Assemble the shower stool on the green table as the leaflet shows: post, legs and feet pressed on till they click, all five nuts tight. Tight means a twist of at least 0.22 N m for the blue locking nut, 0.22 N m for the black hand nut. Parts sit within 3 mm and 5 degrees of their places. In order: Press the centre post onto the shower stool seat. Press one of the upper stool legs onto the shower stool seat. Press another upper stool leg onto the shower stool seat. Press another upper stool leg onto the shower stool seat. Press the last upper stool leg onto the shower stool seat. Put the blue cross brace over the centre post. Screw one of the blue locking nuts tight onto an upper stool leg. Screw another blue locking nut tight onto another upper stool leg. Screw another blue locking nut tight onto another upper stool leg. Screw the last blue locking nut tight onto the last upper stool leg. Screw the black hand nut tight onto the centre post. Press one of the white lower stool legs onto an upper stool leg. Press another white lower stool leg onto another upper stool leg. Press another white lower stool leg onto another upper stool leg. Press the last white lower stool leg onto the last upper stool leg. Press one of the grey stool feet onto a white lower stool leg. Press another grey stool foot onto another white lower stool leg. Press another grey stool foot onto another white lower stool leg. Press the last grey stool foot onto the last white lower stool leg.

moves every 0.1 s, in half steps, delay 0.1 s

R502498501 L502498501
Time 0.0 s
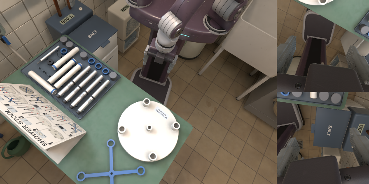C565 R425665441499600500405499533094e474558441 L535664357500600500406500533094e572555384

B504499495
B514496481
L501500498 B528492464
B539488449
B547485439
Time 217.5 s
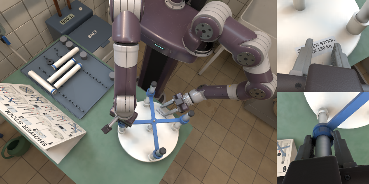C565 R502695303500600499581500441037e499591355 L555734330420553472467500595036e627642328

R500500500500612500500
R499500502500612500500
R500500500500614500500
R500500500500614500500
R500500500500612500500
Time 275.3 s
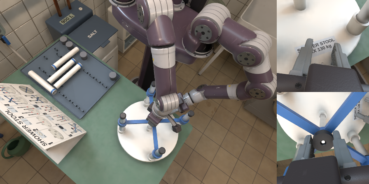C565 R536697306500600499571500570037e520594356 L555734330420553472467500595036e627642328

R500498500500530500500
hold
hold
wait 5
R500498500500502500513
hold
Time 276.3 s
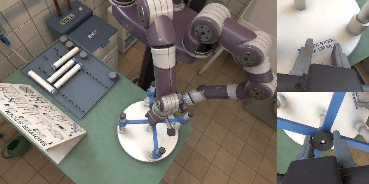C565 R536697306500600500584500554037e520594356 L555734330420553472467500595036e627642328

R499498502
hold
R499486502 L507498503
R497464501 L521480507
R492448508502488496500 L528462510498506495500
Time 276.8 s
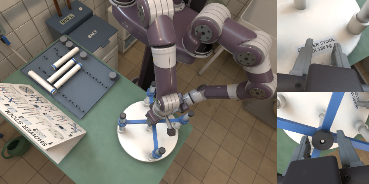C565 R537696306500600500585500553050e520593357 L556734330420554472467500595036e628641328

R483446519504468491500 L533454515492518492500
R461458535506454487500 L536452514487532490500
R432474551508450486500 L540448504482544486500
R412490562509452489500 L541444496479552482500
R405500563509456489500 L542444488478554481500
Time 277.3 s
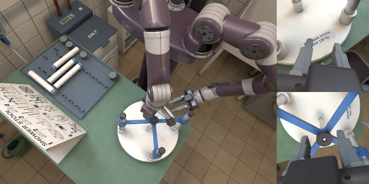C565 R529685313507600504566493575050e512581360 L565722332420558484487511599036e634625328

R405508563509462491500 L543444482478552481500
R405512561508464492500 L545442478478552481500
R405516561506464492500 L545442478476552481500
R404518558506466492500 L544442476477552479500
R402522558505466493500 L543442471477552479500
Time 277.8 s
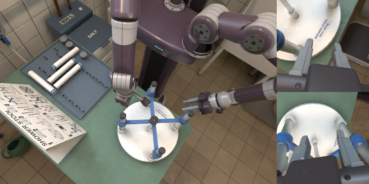C565 R504687328513598513535483592050e496575363 L577708327430571506536528589036e626598317

R403524556503466493500 L542442468477550479500
R403528556504466491500 L542442468477550479500
R404528554502466490500 L542440468477548479500
R404530554501466492500 L543440467477548479500
R406532555500468491500 L541440466477548477500
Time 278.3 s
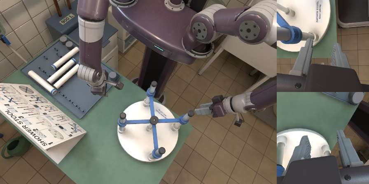C565 R479693342516597520503479598050e479579365 L589693319452586515576533556036e613574316

R407534553500468491500 L539440465479548478500
R407534553500468491500 L540440463479548478500
R407536553498466490500 L540440463478548475500
R409538554497466492500 L538440464478546475500
R409542554495466491500 L535440465480544476500
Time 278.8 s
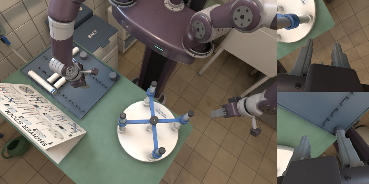C565 R457701354518595524476480595050e461586369 L599679310475596513596523516036e600556323

R410544554495464491500 L534444467484540478500
R413548553493462490500 L530454472486534483500
R414552552494460489500 L522466479489526486500
R423558547494460489500 L513478490493516490500
R433564543491460490500
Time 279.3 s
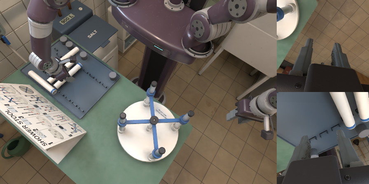C565 R434713367520595526445489583050e444599377 L607665301497600502597504478036e592547331

R451562533492462492500 L502496501
R469554521493470495500
R486536511495480496500 L502500501
R496516505
hold
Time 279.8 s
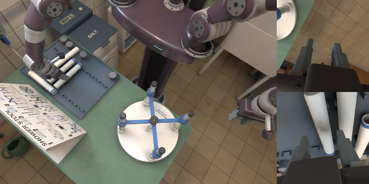C565 R420728375521594527421500561050e437615382 L608663299500600500596500473036e592546332

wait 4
L500498504
hold
hold
hold
R499500502500500500488
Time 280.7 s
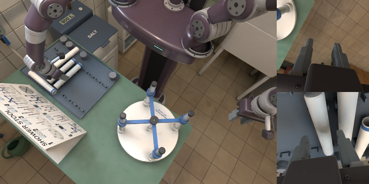C565 R420729375520594527420500560050e437615382 L608663300500600500596500473036e592546332

hold
R501498503
R501498503
R499506502
R497520501
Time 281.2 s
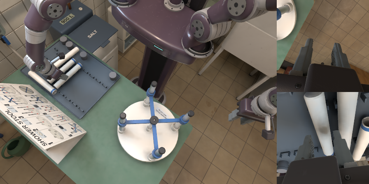C565 R420729375520594527420500560038e437615382 L608663300500600500596500473036e592546332

R499532502
R500540500
R500540500
R501532503
R501518503
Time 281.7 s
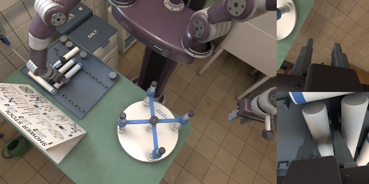C565 R420737375521594527420500560038e437624382 L608663300500600500596500473036e592546332

R501506503
hold
hold
R499500502500500500462
hold
hold
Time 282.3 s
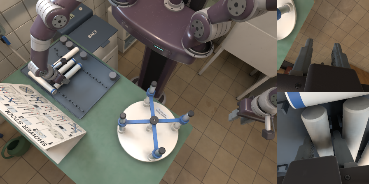C565 R420740375520594527420500560030e437627382 L608663300500600500596500473036e592546332

hold
R501486503
R501464503
R502444495498496504500
R506430481495492507500
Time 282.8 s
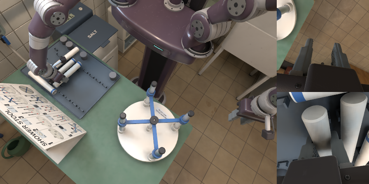C565 R420735375520594527420500560029e437623382 L608663300500600500596500473036e592546332

R514424463493488510500
R522420444491484516500
R531424429488482517500
R537430420486482518500
R540436415484482517500
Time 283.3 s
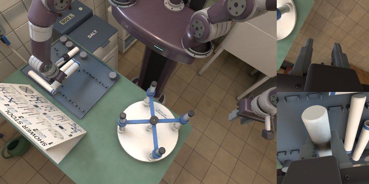C565 R425716361503598520413493549029e445601376 L608663300500600500596500473036e592546332

R541440411483482514500
R546444411483482514500
R548446410479482513500
R550446411478482510500
R555446410476482509500
